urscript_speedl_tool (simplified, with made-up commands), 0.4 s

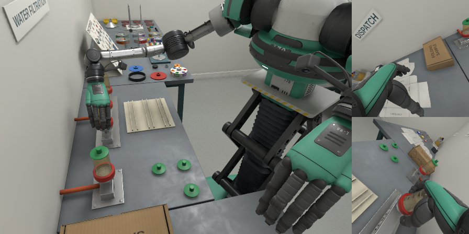R -243 493 631, -7 100 -5, 38 -2 -93, 66, tips 15 6 124, 21 87 125, 4 87 126, -13 88 122, -28 90 109. L 190 298 206, 0 100 -1, 82 1 57, 96, tips 15 12 123, 21 -106 124, 4 -106 125, -13 -107 122, -28 -104 102. Camera 585, 2 60 80, 100 -3 0

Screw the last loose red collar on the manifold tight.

right: speedl(in_tool([0.000, 0.001, 0.000, 0.00, 0.00, 0.00]), a=5)
right: rq_move(106)
right: set_thumb([0.000, 0.014, 0.000])
right: set_index([0.000, -0.013, 0.000])
right: set_middle([0.000, -0.013, 0.000])
right: set_ring([0.000, -0.013, 0.000])
right: set_little([0.000, -0.013, -0.001])
left: speedl(in_tool([0.000, 0.000, 0.000, 0.00, 0.00, 0.00]), a=5)
left: rq_move(0)
left: set_thumb([0.000, 0.000, 0.000])
left: set_index([0.000, 0.000, 0.000])
left: set_middle([0.000, 0.000, 0.000])
left: set_ring([0.000, 0.000, 0.000])
left: set_little([0.000, 0.000, 0.000])
